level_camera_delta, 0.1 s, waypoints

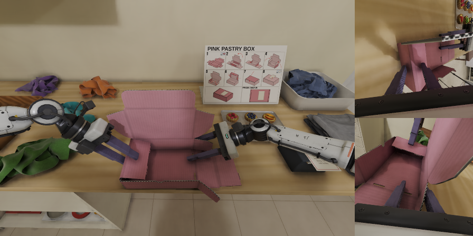R 48 482 326, -88 47 -1, -8 -14 99, 50. L -164 441 269, 59 81 1, 81 -59 1, 45. Base. Camera 505, 0 68 73, 100 0 0

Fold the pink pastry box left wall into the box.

R501520496501500495500 L500509500499501510499 B500500500
